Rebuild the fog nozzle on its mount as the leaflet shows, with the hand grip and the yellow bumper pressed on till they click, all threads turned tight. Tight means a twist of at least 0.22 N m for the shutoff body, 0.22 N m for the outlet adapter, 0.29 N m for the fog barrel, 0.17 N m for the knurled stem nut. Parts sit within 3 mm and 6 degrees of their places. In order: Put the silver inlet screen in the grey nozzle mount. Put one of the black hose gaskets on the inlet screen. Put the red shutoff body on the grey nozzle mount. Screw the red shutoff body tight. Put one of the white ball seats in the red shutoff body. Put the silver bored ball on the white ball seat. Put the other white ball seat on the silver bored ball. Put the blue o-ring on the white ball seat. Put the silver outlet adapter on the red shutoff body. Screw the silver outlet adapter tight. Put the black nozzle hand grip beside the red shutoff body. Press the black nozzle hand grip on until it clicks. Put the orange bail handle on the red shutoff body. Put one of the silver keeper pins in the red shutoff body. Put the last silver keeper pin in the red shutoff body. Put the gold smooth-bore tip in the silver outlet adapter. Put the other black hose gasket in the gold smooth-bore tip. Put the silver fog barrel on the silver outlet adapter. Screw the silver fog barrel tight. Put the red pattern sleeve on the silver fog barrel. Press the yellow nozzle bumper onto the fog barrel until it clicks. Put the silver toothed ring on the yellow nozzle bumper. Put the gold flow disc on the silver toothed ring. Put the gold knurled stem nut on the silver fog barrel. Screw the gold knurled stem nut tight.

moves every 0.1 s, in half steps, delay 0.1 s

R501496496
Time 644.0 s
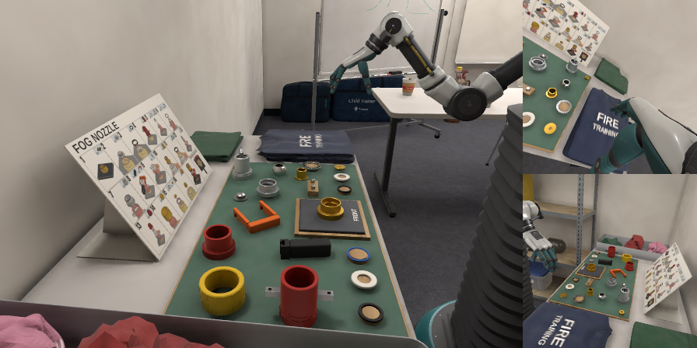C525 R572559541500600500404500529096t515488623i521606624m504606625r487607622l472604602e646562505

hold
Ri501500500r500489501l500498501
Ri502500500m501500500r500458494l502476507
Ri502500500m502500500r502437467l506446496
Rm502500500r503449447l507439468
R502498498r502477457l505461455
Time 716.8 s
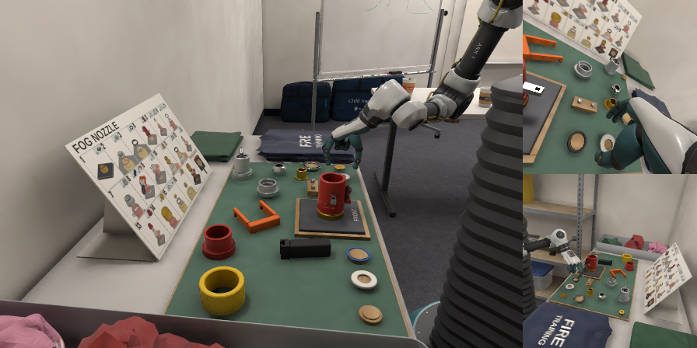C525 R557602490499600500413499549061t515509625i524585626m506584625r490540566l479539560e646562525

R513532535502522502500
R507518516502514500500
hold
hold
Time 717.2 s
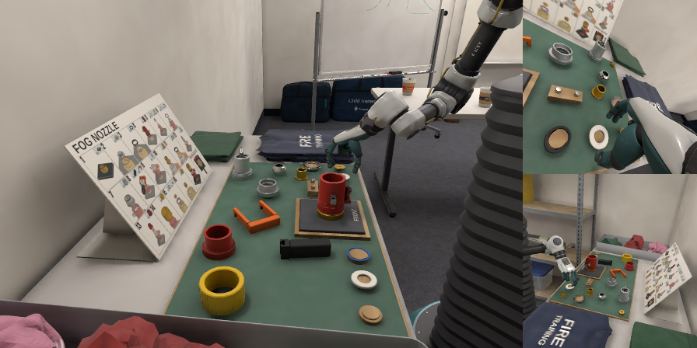C525 R560608497498600501420497560061t515509625i524585626m506584625r490540566l479539560e648561527

hold
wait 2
R498498498
hold
hold
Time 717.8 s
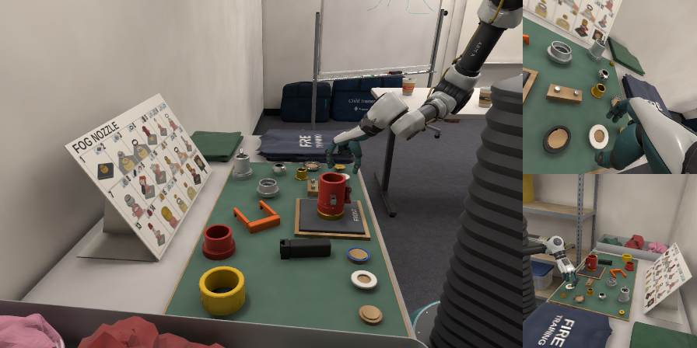C525 R559608497498600502420497560061t515509625i524585626m506584625r490540566l479539560e647561527

R499498496
hold
R500502498
R502514498
R503528497500502500500
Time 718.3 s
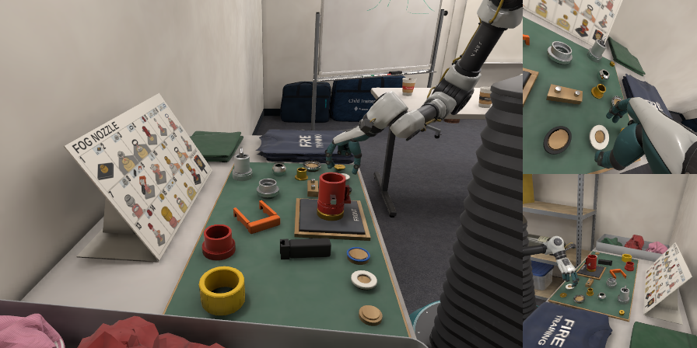C525 R559608497498600502420497560061t515509625i524585626m506584625r490540566l479539560e648562526

R501532496
R499526496
R500514498
R500504498
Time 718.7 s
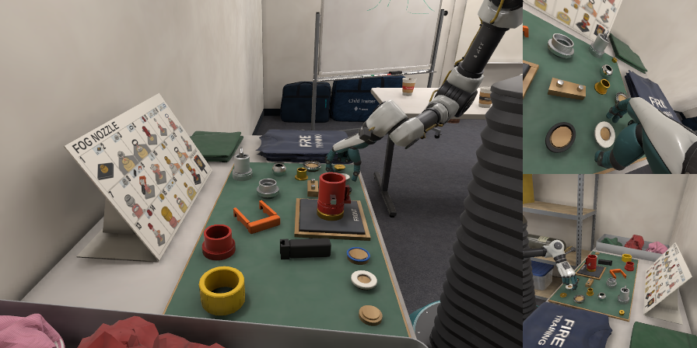C525 R560615496498600502421498561061t515509625i524585626m506584625r490540566l479539560e649563523

hold
Rt500505500i500496500m500495500
hold
Ri500496500m500495500
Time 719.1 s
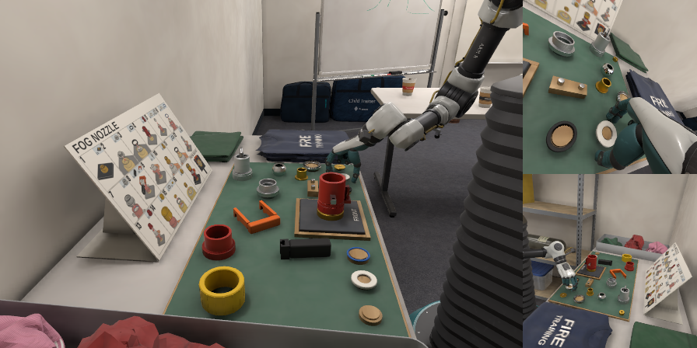C525 R560615496498600502420498561054t515512625i524582626m506581625r490540566l479539560e649563523

Rt500504500i500496500m500495500
Rt500504500i500495500m500495500
Rt500504500i500495500m500495500
Rt500504500i500494500m500495500
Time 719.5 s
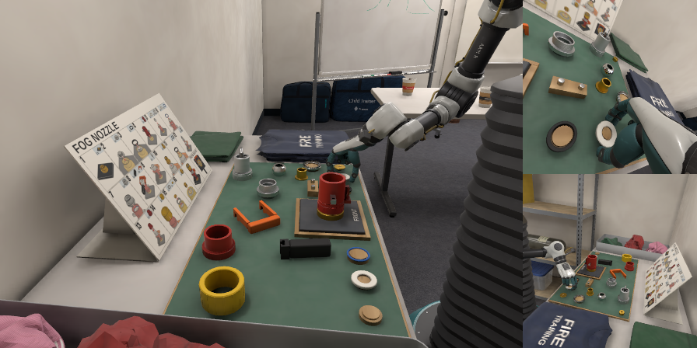C525 R560615496498600502420498561045t515516625i524577626m506575625r490540566l479539560e649563523

Rt500499500i500494500m501500500
Ri500494500
Rt500505499i500498499m500498499r500500499
Rt500510499i499496499m500495499r500500497l500500498
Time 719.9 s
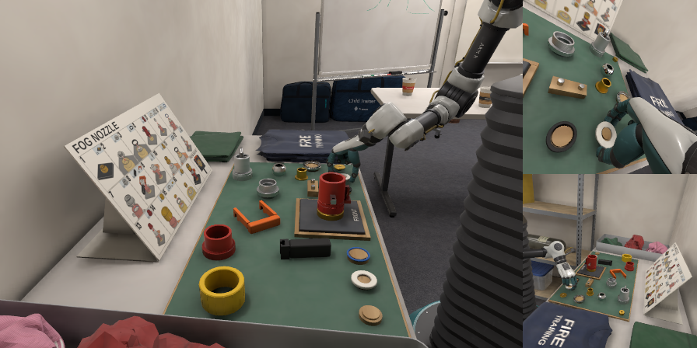C525 R559615496498600502420497561044t515516625i524573626m507575625r490540566l479539560e649563523

Rt501513498i499494499m499494499l501500497
Ri499494499r500500497
Rt501512498i499493499m500494499r500500497l501501497
Rr500500497
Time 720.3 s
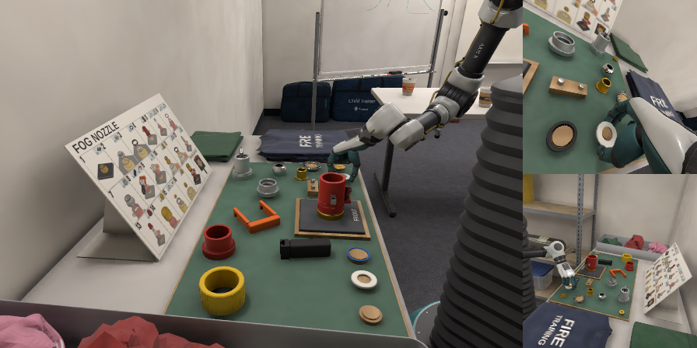C525 R560615496498600502420497561041t515518624i524573626m506574625r490540562l479540556e649563523

Rr500500497l500500498
Rr500500497l500500498
R500494498
R501480496500496500500r500501497l500501498
R500462492498490500500
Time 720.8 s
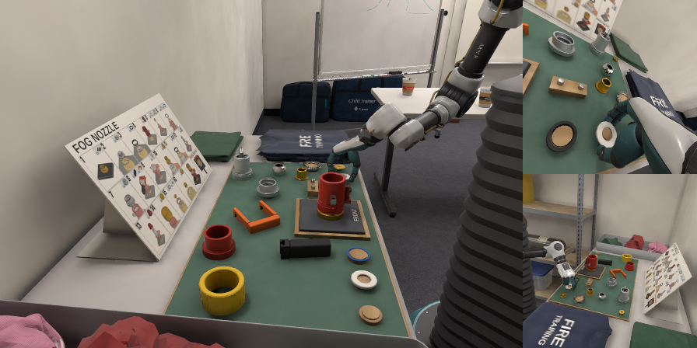C525 R560614496498600502420498560041t515517624i524573626m506574625r490540559l479540553e649563524

R494446472498480500500
R486436452500470500500t500512498m500494498r499501499l500501498
R476434429500466500500
R471434416500468500500
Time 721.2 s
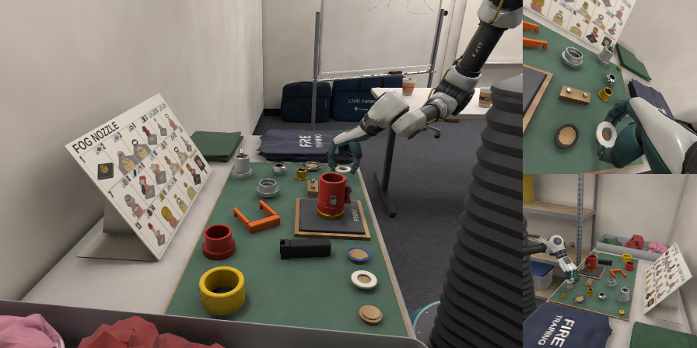C525 R558603490498600501412498547041t515517624i523573626m506573625r490541557l478542551e646563523

R468438409500472500500r500502499
R468442409500474500500
R469446407500474500500
R469450405500474500500
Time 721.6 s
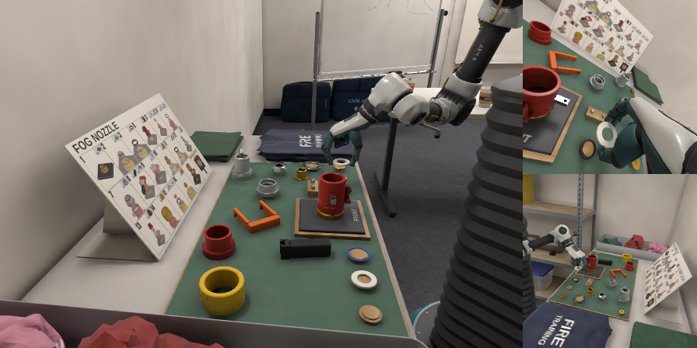C525 R551591472498600500404498528041t515517624i523573626m506573625r490543556l478542551e640568505

R467454405500474500500
R467458403500472502500
R469468405500468502500
R471480414500466500500
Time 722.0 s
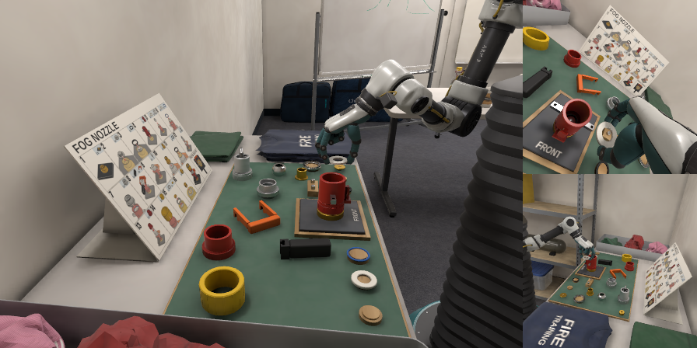C525 R544583452498600500400498509041t515517624i523573626m506573625r490543556l478542551e633567484

R480500439500468500500
R488514461498470502500
R496514483498480502500
hold
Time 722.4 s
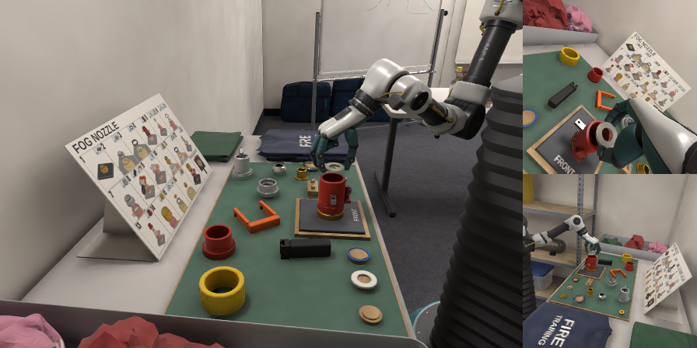C525 R540584441498600499401498487041t515517624i523573626m506573625r490543556l478542551e630566480

R502498498
hold
hold
R502504498
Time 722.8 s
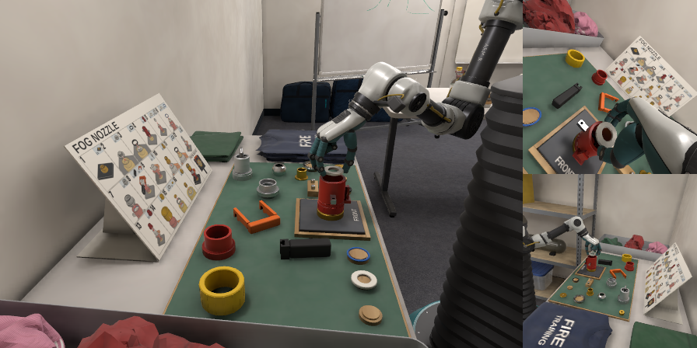C525 R540584441497600499401497485041t515517624i523573626m506573625r490543556l478542551e630566480

R502512498502500500500
hold
hold
hold
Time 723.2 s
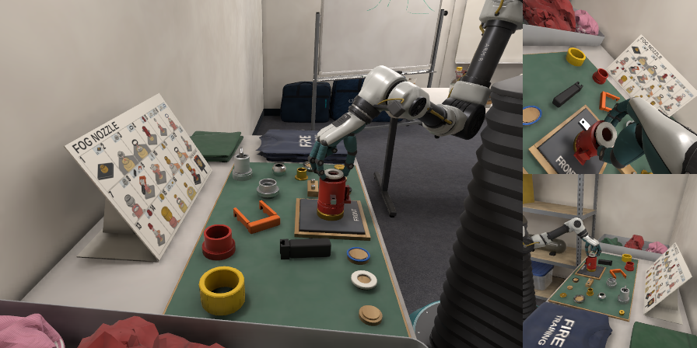C525 R540586441497600500401497485041t515517624i523573626m506573625r490543556l478542551e631567480

hold
hold
hold
R504496501
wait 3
R500496500
R500494500
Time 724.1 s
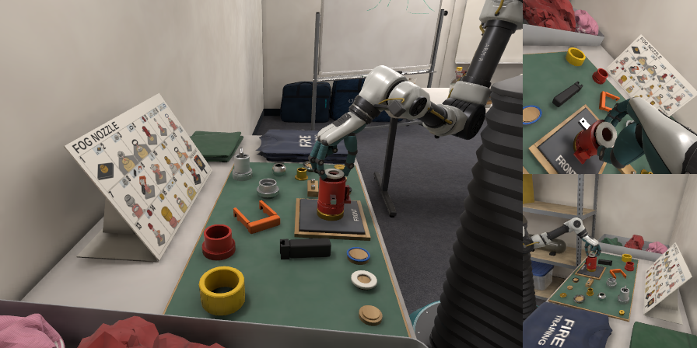C525 R540586441497600500401497485041t515517624i523573626m506573625r490543556l478542551e631567481

hold
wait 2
R502498498
R502500498
hold
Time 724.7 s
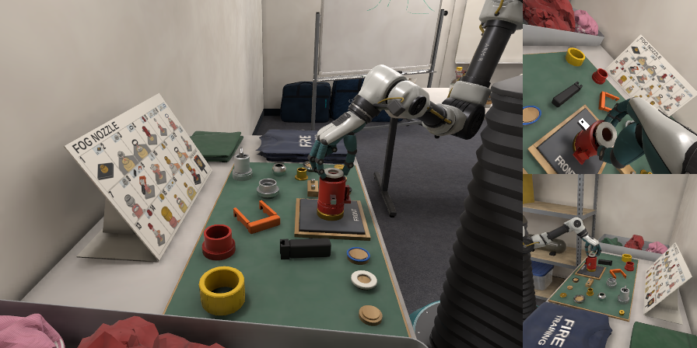C525 R540586441497600500401497485041t515517624i523573626m506573625r490543556l478542551e631567481

hold
hold
R500494498
hold
hold
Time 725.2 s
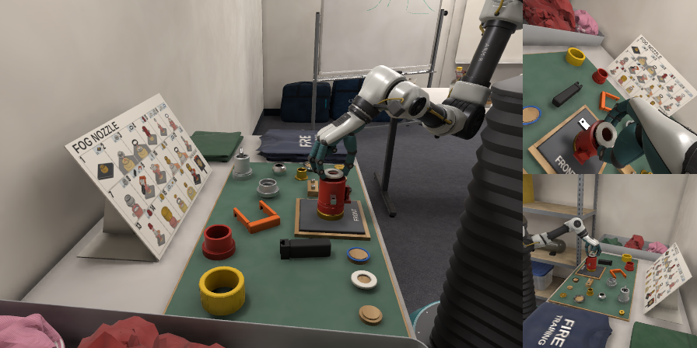C525 R540586441497600500401497485041t515517624i523573626m506573625r490543556l478542551e631567480

R502496498
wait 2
Rt501506499i500497499m500497499
Rt499500500i500499500m500499500
Rt500498500i500502500m500502500
Rt500496500i500505500m500505500
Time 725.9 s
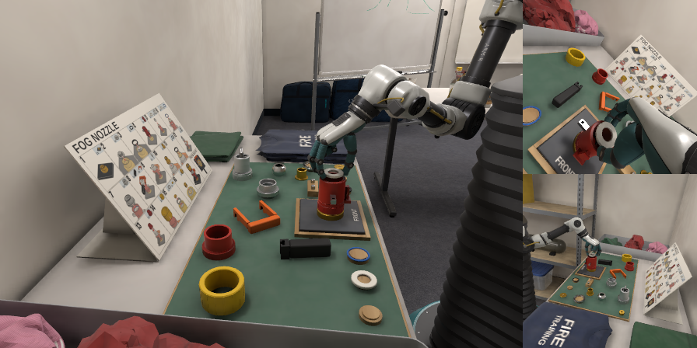C525 R540586441497600500401497485043t514516624i524573626m506574625r490543556l478542551e631567480

Rt500494500i500510500m500508500r500499502l500499501
Rt501496500i500508500m500507500r500496504l500498505
Rt501499500i500504500m500504500r500499505l500499504
Rr500499503l501498504
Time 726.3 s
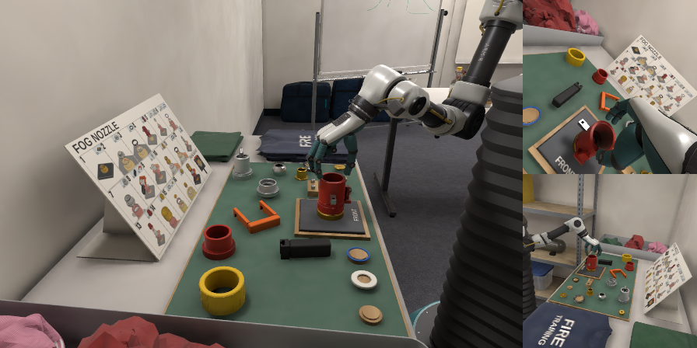C525 R540586441497600500401497485056t515511624i524582626m506582625r490541559l478540553e631566480

Rt500501500r500501504l501499504
Rl501499504
Rr500501503
Rr500500502
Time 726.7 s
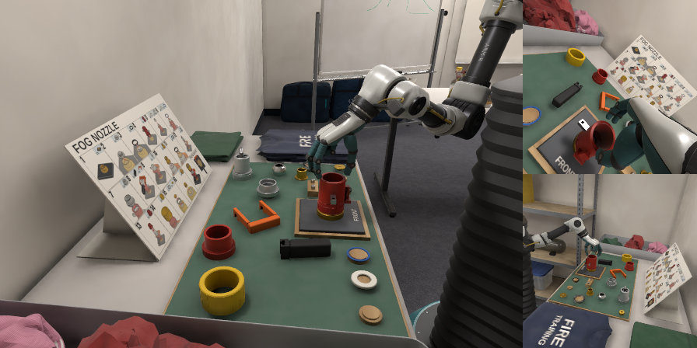C525 R540586441497600500401497485056t515512624i524582626m506582625r490541563l479539558e631566480

Rl500500501
R499488506500502500500r500499501
R494476519500506500500r500499501
R483474543500510500500t500496500i500503500m500504500
